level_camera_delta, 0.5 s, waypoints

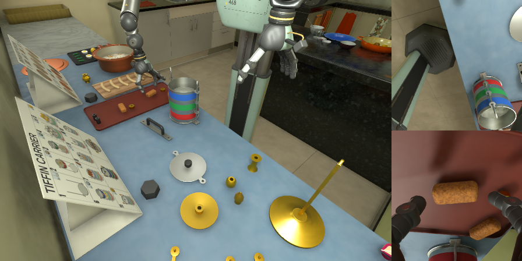R -240 547 957, 17 98 -11, 58 -1 82, 71, tips 0 -45 145, 23 103 129, 0 43 147, -23 101 131. L 216 276 560, 0 100 0, -94 0 -34, 126, tips 0 85 139, 23 -84 140, 0 -84 140, -23 -84 140. Base. Camera 1456, 1 67 75, 100 -2 0

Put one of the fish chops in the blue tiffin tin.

R499518500500499500501t500500500i500501500m500500500r500503497 L500499500t500501500i500499500m500500500r500500500 B500500500
